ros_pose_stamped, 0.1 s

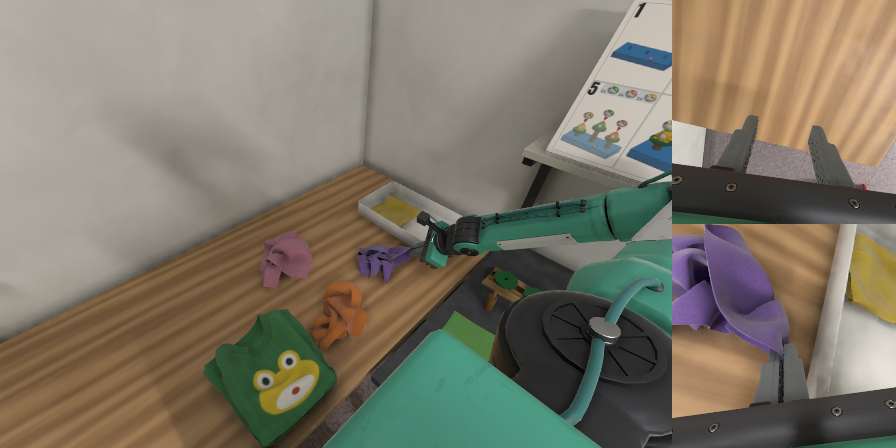R 433 -655 803, 65 -7 -76, 38 -84 40, 2. L 565 323 938, 0 0 -100, -100 -9 0, 50. Base. Head -43 40. Camera 116 -59 1441, 56 -52 -65, -68 -73 0
right_pose: {position: {x: 0.4334, y: -0.6552, z: 0.8027}, orientation: {x: 0.901, y: 0.256, z: 0.324, w: 0.129}}
right_gripper: {position: 0.0019}
left_pose: {position: {x: 0.5652, y: 0.3231, z: 0.9378}, orientation: {x: 0.738, y: -0.675, z: 0.000, w: 0.001}}
left_gripper: {position: 0.0500}
base: {forward: 0.0000, left: 0.0000, turn_left: 0.000}
head: {pan: -0.749, tilt: 0.699}

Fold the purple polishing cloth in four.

right_pose: {position: {x: 0.4369, y: -0.6501, z: 0.8204}, orientation: {x: 0.901, y: 0.256, z: 0.325, w: 0.129}}
right_gripper: {position: 0.0013}
left_pose: {position: {x: 0.5654, y: 0.3232, z: 0.9377}, orientation: {x: 0.738, y: -0.675, z: 0.000, w: 0.002}}
